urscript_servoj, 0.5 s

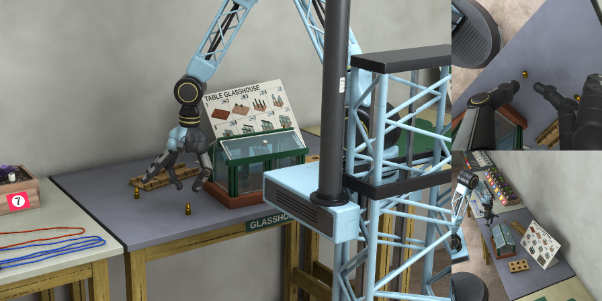R joints -19 23 21 129 -17 26 7, 456 305 95, 3 4 -100, 70 72 5, 27, tips 0 -26 176, 30 118 162, 0 24 178, -30 124 157. Torso joints 470. Base. Camera -1212 1128 792, 83 -47 -31, -50 -87 -1
servoj([-0.3320, 0.4093, 0.3625, 2.2586, -0.2888, 0.4619, 0.1188])
rq_move(211)
set_thumb([0.000, -0.026, 0.176])
set_index([0.030, 0.118, 0.162])
set_middle([0.000, 0.024, 0.178])
set_ring([-0.030, 0.124, 0.157])
set_torso([0.470])
set_base([0.000, 0.000, 0.0000])

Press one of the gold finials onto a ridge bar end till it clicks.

servoj([-0.3504, 0.4323, 0.3405, 2.2671, -0.3107, 0.4259, 0.1381])
rq_move(210)
set_index([0.030, 0.125, 0.157])
set_middle([0.000, 0.023, 0.178])
